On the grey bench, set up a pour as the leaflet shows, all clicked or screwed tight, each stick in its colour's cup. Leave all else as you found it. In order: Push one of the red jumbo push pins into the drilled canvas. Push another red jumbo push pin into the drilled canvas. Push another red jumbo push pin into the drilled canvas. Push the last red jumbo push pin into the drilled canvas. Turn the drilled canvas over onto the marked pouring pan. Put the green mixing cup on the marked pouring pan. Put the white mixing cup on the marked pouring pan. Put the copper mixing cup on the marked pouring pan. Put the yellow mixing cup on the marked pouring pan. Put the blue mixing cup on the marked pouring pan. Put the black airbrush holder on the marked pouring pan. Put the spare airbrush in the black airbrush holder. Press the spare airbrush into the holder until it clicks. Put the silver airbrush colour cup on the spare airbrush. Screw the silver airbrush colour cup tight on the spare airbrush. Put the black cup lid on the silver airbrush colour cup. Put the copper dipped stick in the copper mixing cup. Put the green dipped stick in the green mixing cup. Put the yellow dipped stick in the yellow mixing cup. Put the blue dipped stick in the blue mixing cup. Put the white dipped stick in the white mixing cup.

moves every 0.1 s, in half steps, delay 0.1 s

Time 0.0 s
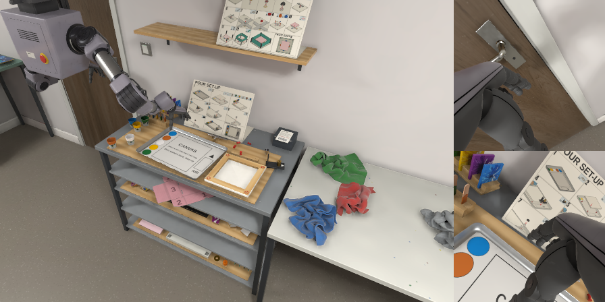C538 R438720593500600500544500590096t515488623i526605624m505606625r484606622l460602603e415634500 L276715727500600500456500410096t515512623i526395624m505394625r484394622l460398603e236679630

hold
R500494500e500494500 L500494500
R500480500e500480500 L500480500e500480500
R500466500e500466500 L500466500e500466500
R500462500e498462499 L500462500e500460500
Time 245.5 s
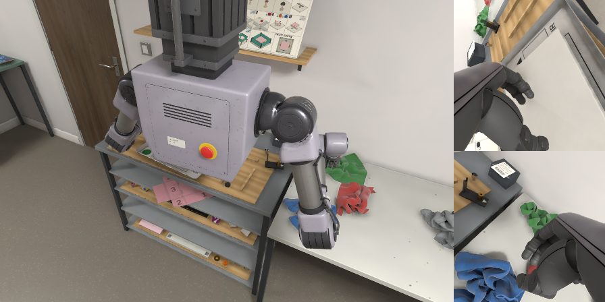C538 R606694466496600492538509592022t515529624i522565625m505565625r489540566l473538559e575671375 L430726564491591541403482516060t515491624i524416625m505415625r489460566l473462559e405661472

L448494514497474480500
L453494512498478483500
L462494512497482487500
L478496507499490493500
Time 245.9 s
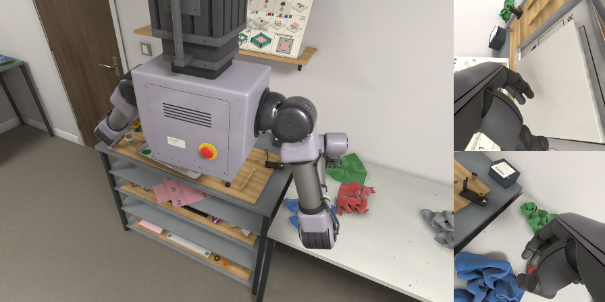C538 R606694466496600492538509592022t515529624i522565625m505565625r489540566l473538559e575671375 L420725567496592538400497498060t515491624i524416625m505415625r489460566l473462559e397655474

hold
hold
hold
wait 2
L501502498
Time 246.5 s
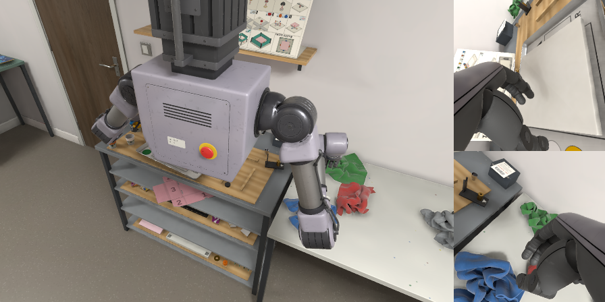C538 R606694466496600492538509592022t515529624i522565625m505565625r489540566l473538559e575672375 L417724567497593537400500493060t515491624i524416625m505415625r489460566l473462559e396654474

hold
hold
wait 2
B503504500
B509512500
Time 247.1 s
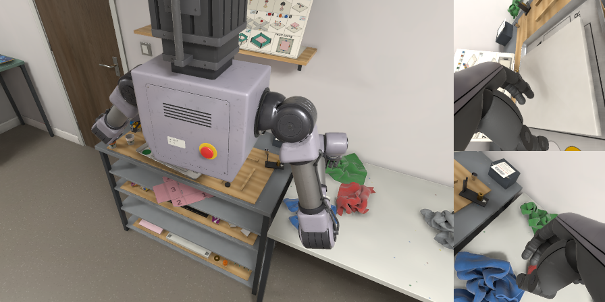C538 R606694466496600492538509592022t515529624i522565625m505565625r489540566l473538559e575672376 L417725567498593537400500494060t515491624i524416625m505415625r489460566l473462559e396654474

L499498502 B517523500
B523532499
B528540499
B533546499
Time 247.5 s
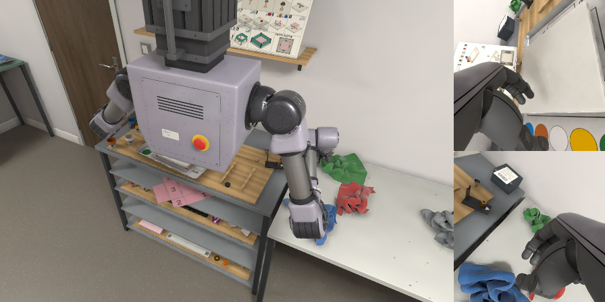C538 R598694478496600492538509592022t515529624i522565625m505565625r489540566l473538559e567671388 L410725580497593538400500494060t515491624i524416625m505415625r489460566l473462559e388654487

B538552500
B539554500
B540556499
B541558499
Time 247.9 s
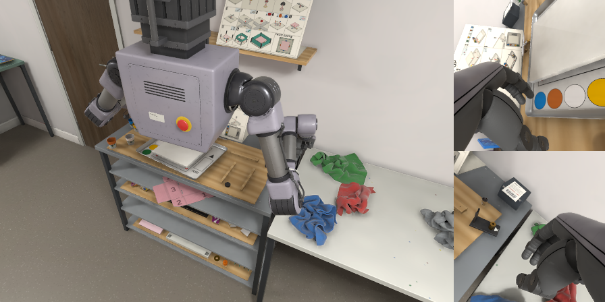C538 R584694501496600492538509592022t515529624i522565625m505565625r489540566l473538559e553672411 L396725603498593537400500494060t515491624i524416625m505415625r489460566l473462559e374654510

B540556499
B538552500
B535547500
B530541500
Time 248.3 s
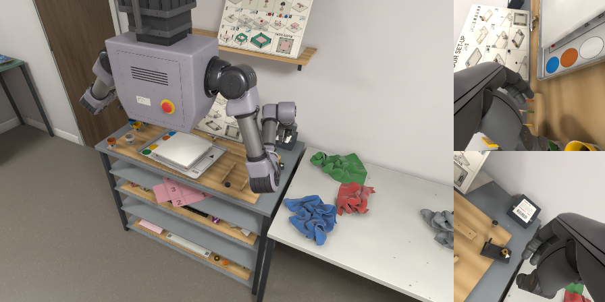C538 R571694522496600492538509592022t515529624i522565625m505565625r489540566l473538559e541672428 L383724624498593537400500494060t515491624i524416625m505415625r489460566l473462559e363654528

B523533499
B517525499
B511515500
hold
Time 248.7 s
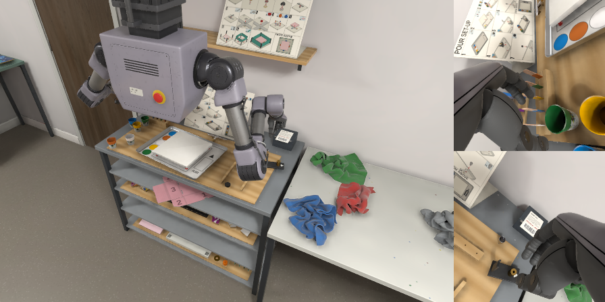C538 R563694535496600492538509592022t515529624i522565625m505565625r489540566l473538559e532672444 L375724637498593537400500494060t515491624i524416625m505415625r489460566l473462559e353654543

hold
hold
hold
hold
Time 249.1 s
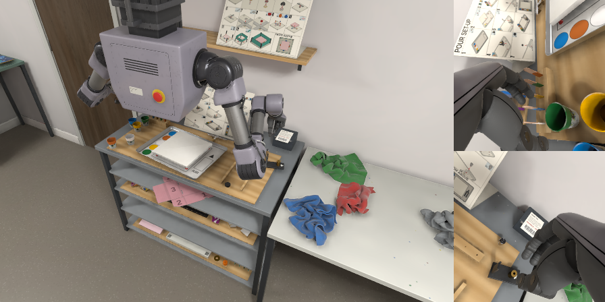C538 R563694536496600492538509592022t515529624i522565625m505565625r489540566l473538559e531672445 L375725638498593537400500494060t515491624i524416625m505415625r489460566l473462559e353654545

hold
L507524504
L512546508
L518562509
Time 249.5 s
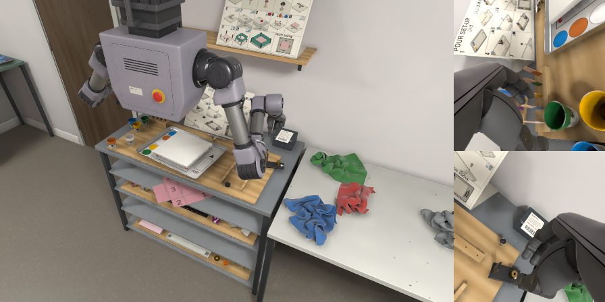C538 R563694536496600492538509592022t515529624i522565625m505565625r489540566l473538559e531672445 L376729638498593537400500494060t515491624i524416625m505415625r489460566l473462559e356656546

L512560508500498500500
L506552505
L505546503
L502536501
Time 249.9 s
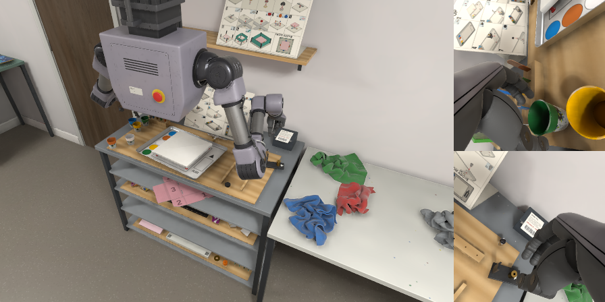C538 R563694536496600492538509592022t515529624i522565625m505565625r489540566l473538559e531672445 L378740640498593537400500493060t515491624i524416625m505415625r489460566l473462559e366658552

L500526500
L500514500
hold
L500502500
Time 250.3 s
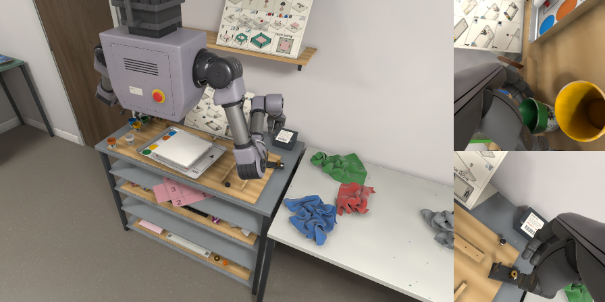C538 R563694536496600492538509592022t515529624i522565625m505565625r489540566l473538559e531672445 L378744640498593537400500493060t515491624i524416625m505415625r489460566l473462559e368658555

hold
hold
Lt500496500i500502500m500502500
Lt500493500i499506500m500505500
hold
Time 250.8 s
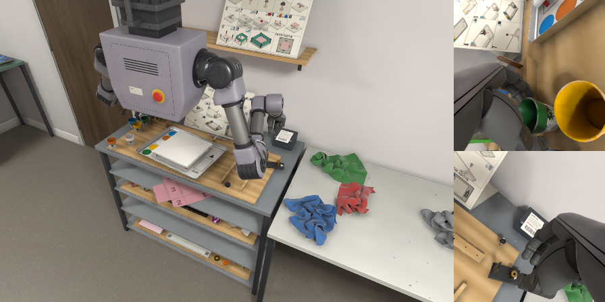C538 R563694536496600492538509592022t515529624i522565625m505565625r489540566l473538559e531672445 L378744640497593537400500493058t515489624i524417625m505416625r489460566l473462559e369658555

Lt500495500i500505500m500505500
Lt500496500i500504500m500505500
Li500505500m500505500
Lt500497500m500505500
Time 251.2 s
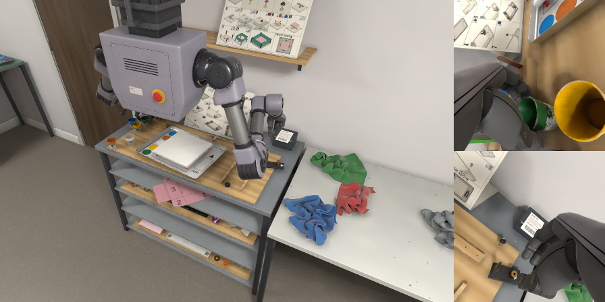C538 R563694536496600492538509592022t515529624i522565625m505565625r489540566l473538559e531672445 L378744640497593537400500493044t515482624i523424625m505424625r489460566l473462559e369658555

Lt500501500i500504500m500505500
Li500499500m500505500
Lt500496500i500501500m500501500
Lt500490499i500502500m500501499r500500498l500500498
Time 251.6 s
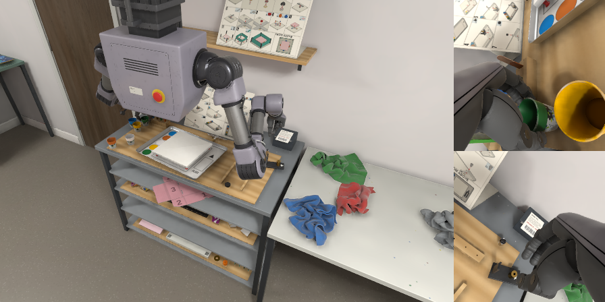C538 R563694536496600492538509592022t515529624i522565625m505565625r489540566l473538559e531672445 L378744640497593537400500493043t515484624i523425625m505427626r489460566l473462559e369658555

Lt501486498i500505499m500502498r500500497
Lt501489498m500504498l500500497
Lt501489498i499506499m500507498r500500497
Lm500507499r500500497l500500498
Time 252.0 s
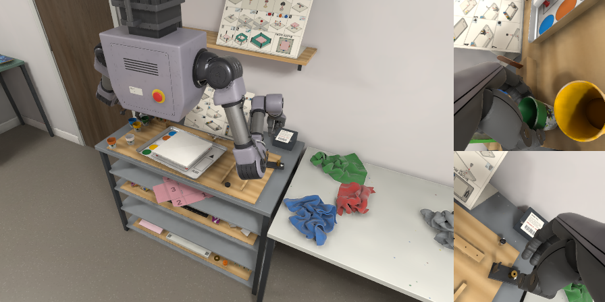C538 R563694536496600492538509592022t515529624i522565625m505565625r489540566l473538559e531672445 L378744640497593537400500493040t515480624i523426625m505426625r489460563l473462557e368658555

Ll500500498
Lm500506499r500500497l500500498
L500496500
L500480500r500499497l500499498
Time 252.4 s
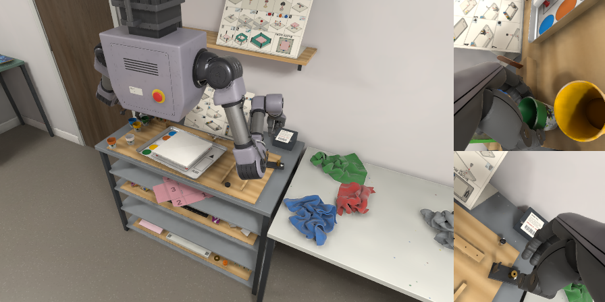C538 R563694536496600492538509592022t515529624i522565625m505565625r489540566l473538559e531672445 L378744640498593537400500493039t515480624i523426625m505426625r489460559l473462554e368658555

L499460497
L499440488500504500500
L503428477500508500500r500499499l500499498
L511432447500518500500
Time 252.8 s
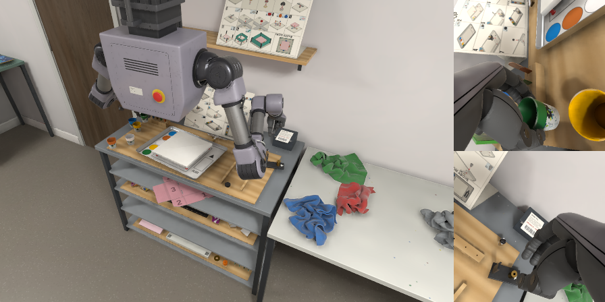C538 R563694536496600492538509592022t515529624i522565625m505565625r489540566l473538559e531672445 L378735638498593537400500495039t515480624i523426625m505426625r488459557l473461553e362658549

L517440419501528498500
L520456396499536497500r500499499
L522468392499538497500
L524482389499540497500
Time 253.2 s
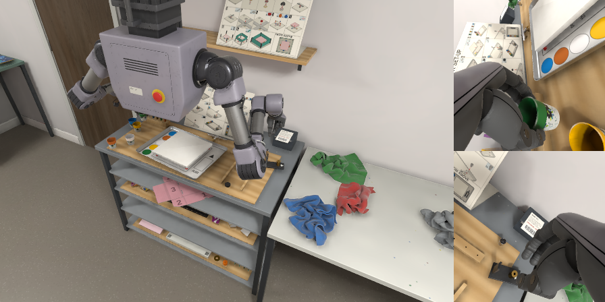C538 R563694536496600492538509592022t515529624i522565625m505565625r489540566l473538559e531671445 L383722619507593537402500518039t515480624i523426625m505426625r488457556l472460551e342650533

L524492389498540499500
L522500388498542499500
L524504389499540497500
L520512391499540497500
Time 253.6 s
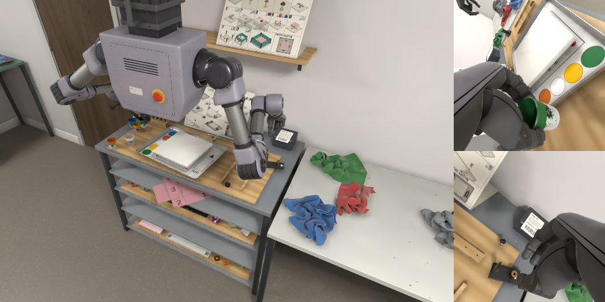C538 R563694536496600492538509592022t515529624i522565625m505565625r489540566l473538559e531671445 L387722599516593534409500542039t515480624i523426625m505426625r488457556l472460551e334643527

L521522394498538499500
L519532402498536499500
L518538413498532499500
L516536430498526499500
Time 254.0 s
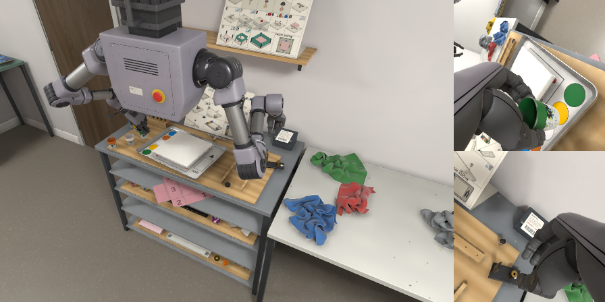C538 R563694536496600492538509592022t515529624i522565625m505565625r489540566l473538559e531672445 L393727575525593528424501566039t515480624i523426625m505426625r488457556l472460551e333643517

L514532442498520499500
L507520465498512499500
hold
hold
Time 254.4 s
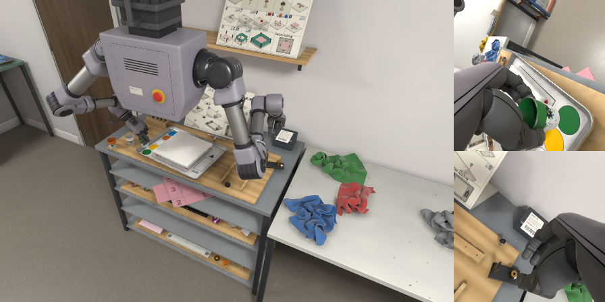C538 R563694536496600492538509592022t515529624i522565625m505565625r489540566l473538559e531672445 L395732567529593525431502573039t515480624i523426625m505426625r488457556l472460551e336648512

hold
hold
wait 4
L500520500
L503540499499500502500
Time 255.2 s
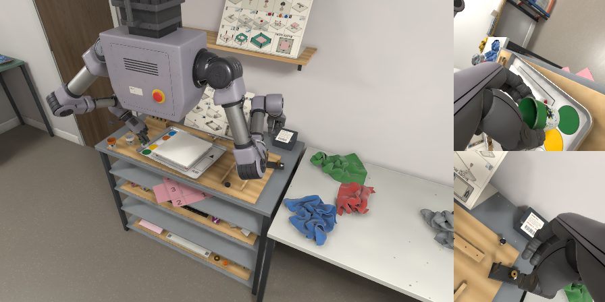C538 R563694536496600492538509592022t515529624i522565625m505565625r489540566l473538559e531672445 L395732567529593524431502573039t515480624i523426625m505426625r488457556l472460551e336648512

L505546498
L504540500
L500530500
L501524498
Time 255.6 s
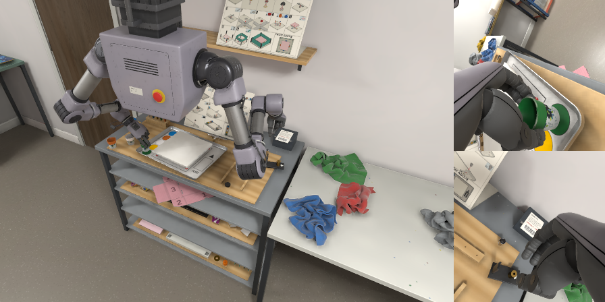C538 R563694536496600492538509592022t515529624i522565625m505565625r489540566l473538559e531672445 L395741567528593524431502573039t515480624i523426625m505426625r488457556l472460551e345657509

L500514500
hold
hold
hold
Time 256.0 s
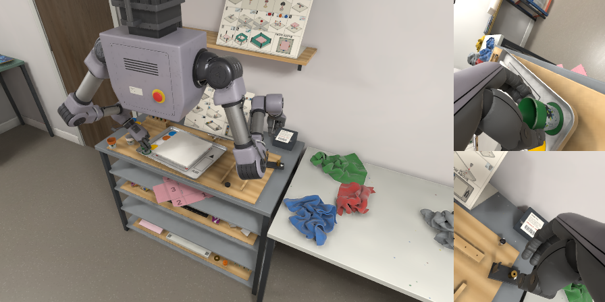C538 R563694536496600492538509592022t515529624i522565625m505565625r489540566l473538559e531672445 L395743567528593524431502573039t515480624i523426625m505426625r488457556l472460551e346658509

Lt501492499i500504500m500505499
Lt500497500i500501500m500502500
Lt500501500i500499500m500499500
hold
Lt500501500i500499500m500499500
Li500499500m500499500
Lt500503500i500497500m500497500
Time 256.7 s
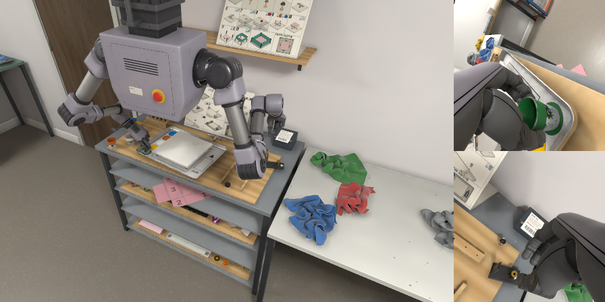C538 R563694536496600492538509592022t515529624i522565625m505565625r489540566l473538559e531672445 L395743567528593524431502573043t515483624i523424625m505424625r488457556l472460551e346658509

Lt500507500i501494500m500493500r500501503l500501502
Lr500502506l500501504
Lt500504500i500496500r500503507l500501505
Lr500501506l500501505
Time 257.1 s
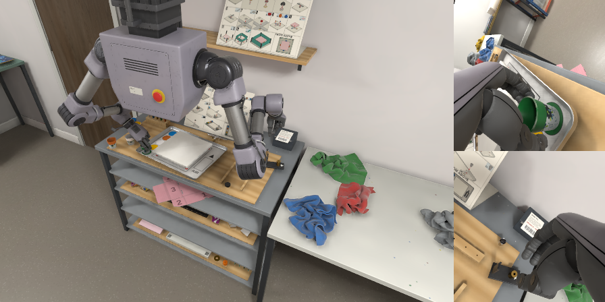C538 R563694536496600492538509592022t515529624i522565625m505565625r489540566l473538559e531672445 L395743567528593524431502573056t515489624i524418625m505418625r489459561l473461554e346658509

Li500499500r500500504l500501504
Lr500500503l500501503
hold
Ll500500501
hold
L498498499
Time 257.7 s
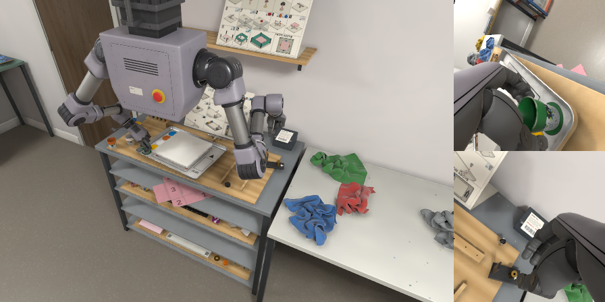C538 R563694536496600492538509592022t515529624i522565625m505565625r489540566l473538559e531672445 L395743567528593524431502573056t515489624i524418625m505418625r489460566l473462559e346658509

L495482497
L489464494
L482448500496498503500
L475444509493492505500
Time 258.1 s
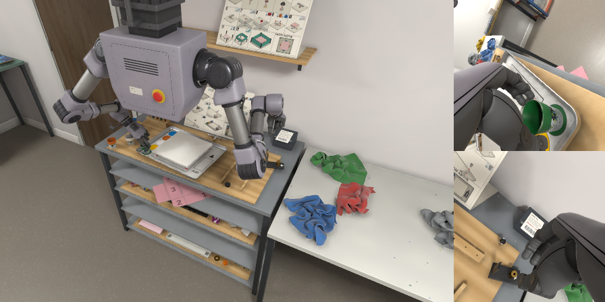C538 R563694536496600492538509592022t515529624i522565625m505565625r489540566l473538559e531672445 L394738566528593524431502572056t515489624i524418625m505418625r489460566l473462559e342655509

L461452532488484510500
L447464549481478515500
L437472560477474518500
L437476562477474518500
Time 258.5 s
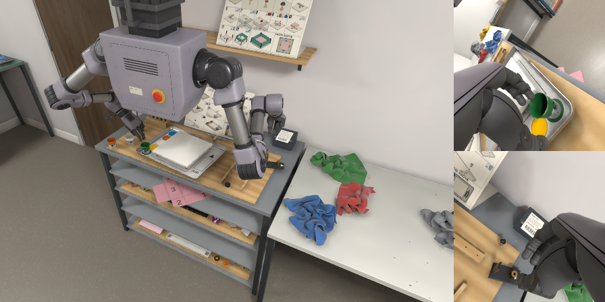C538 R563694536496600492538509592022t515529624i522565625m505565625r489540566l473538559e531672445 L383729575515598515421503561056t515489624i524418625m505418625r489460566l473462559e332642520

L439478556480476517500
L447480551483478516500
L455484544484482514500
L464488535487484511500
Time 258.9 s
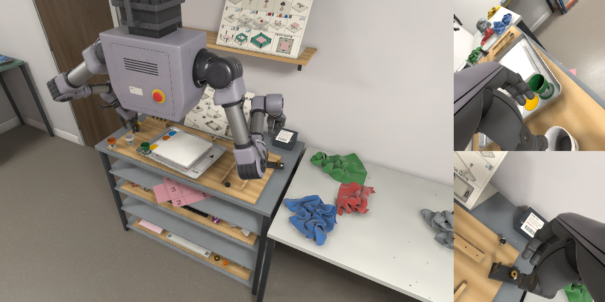C538 R562694536496600492538509592022t515529624i522565625m505565625r489540566l473538559e531672445 L371724585503600503412501548056t515489624i524418625m505418625r489460566l473462559e333640529

L478492520492490507500
hold
hold
hold
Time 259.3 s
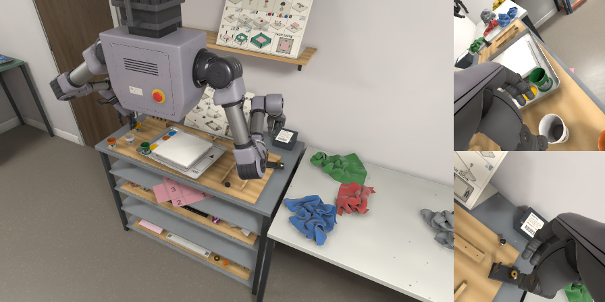C538 R563694536496600492538509592022t515529624i522565625m505565625r489540566l473538559e531672445 L368723588500600500410500544056t515489624i524418625m505418625r489460566l473462559e333640531

hold
L499526502t500501500i500498500m500498500
L499550502t500502500
L503564499i500498500m500498500
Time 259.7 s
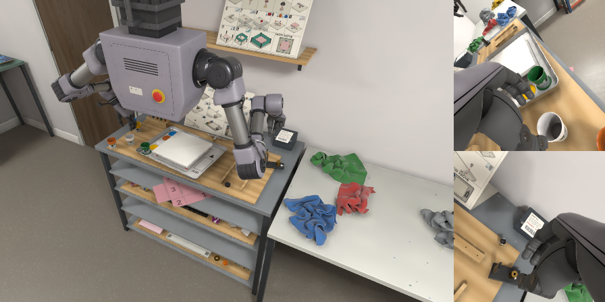C538 R563694536496600492538509592022t515529624i522565625m505565625r489540566l473538559e531672445 L368728588500600500410500544058t515490624i524416625m505416625r489460566l473462559e337645530

L502562501502502501500
L499556502
L499548502
L499536502
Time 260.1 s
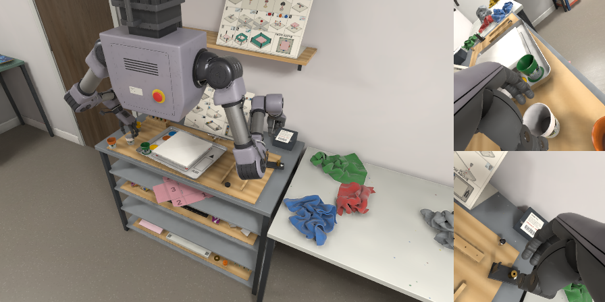C538 R563694536496600492538509592022t515529624i522565625m505565625r489540566l473538559e531672445 L368740588500600500411500545060t515491624i524416625m505415625r489460566l473462559e346655531

L500528500
L500514500
hold
L500500500
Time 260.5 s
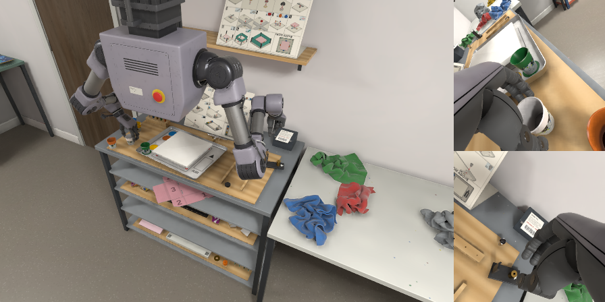C538 R563694536496600492538509592022t515529624i522565625m505565625r489540566l473538559e531672445 L368744588500600500411500545060t515491624i524415625m505415625r489460566l473462559e349657532

hold
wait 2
Lt500496500i500504500m500504500
Lt500494500i499505500m500505500
Li500505500m500505500
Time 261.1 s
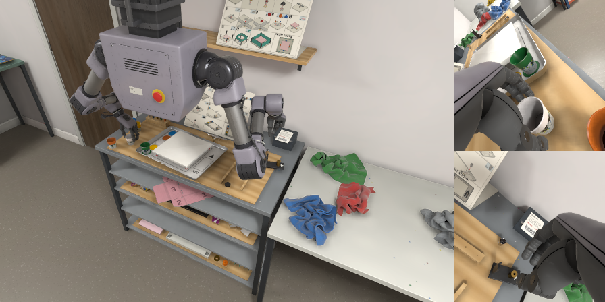C538 R563694536496600492538509592022t515529624i522565625m505565625r489540566l473538559e531672445 L368744588500600500411499545057t515489624i524417625m505417625r489460566l473462559e349657532

Lt500495500i500505500m500505500
Lt500496500i500505500m500505500
Lt500496500i500505500m500505500
Lt500496500i500505500m500505500
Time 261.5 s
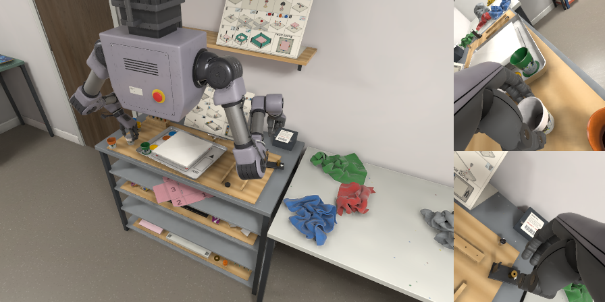C538 R563694536496600492538509592022t515529624i522565625m505565625r489540566l473538559e531672445 L368744588500600500411499545044t515483624i523424625m505424625r489460566l473462559e349657532

Lt500496500i500505500m500505500
Lt500501500i500499500m500501500
Lt501496500i500501500m500502499
Lt501491499i500503500m500503499r500500497l500500498
Lt501487498i500506499m500505498
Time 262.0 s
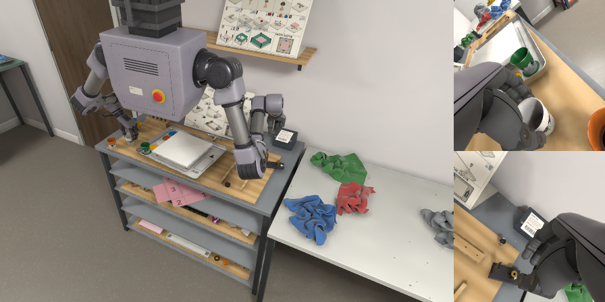C538 R563694536496600492538509592022t515529624i522565625m505565625r489540566l473538559e531672445 L368744588500600500411499545042t515483624i523425625m505426626r489460566l473462559e349657532

Lr500500497l500500497
Lt500488498i499507499m500507498r500500497
Ll500500498
Lr500500497l500500498
